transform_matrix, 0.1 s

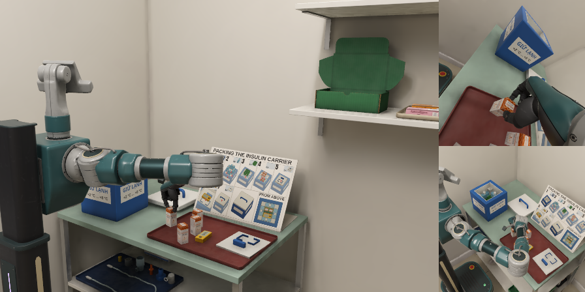R 410 -164 100, 11 -2 -99, 24 97 1, 14, tips 15 26 124, 15 66 126, 6 43 70, -9 40 61, -21 40 55. Base. Camera -716 -1089 677, 83 52 -22, 54 -84 2
matrix: -0.965 0.241 0.107 0.410 0.241 0.970 -0.018 -0.164 -0.108 0.008 -0.994 0.100; gripper: 0.014; thumb: 0.015 0.026 0.124; index: 0.015 0.066 0.126; middle: 0.006 0.043 0.070; ring: -0.009 0.040 0.061; little: -0.021 0.040 0.055
base: 0.000 0.000 0.000

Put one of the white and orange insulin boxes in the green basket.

matrix: -0.937 0.333 0.104 0.414 0.332 0.943 -0.027 -0.136 -0.107 0.009 -0.994 0.137; gripper: 0.000; thumb: 0.015 0.034 0.123; index: 0.016 0.058 0.124; middle: 0.006 0.043 0.068; ring: -0.010 0.040 0.059; little: -0.021 0.039 0.055
